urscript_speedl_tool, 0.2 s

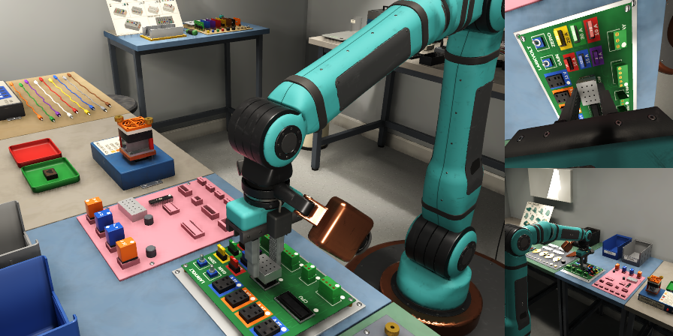R 19 467 595, 0 100 0, 82 0 58, 32. Camera 512, 0 45 89, 100 0 0

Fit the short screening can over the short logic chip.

speedl(in_tool([0.000, 0.000, 0.003, 0.00, 0.00, 0.00]), a=5)
rq_move(252)
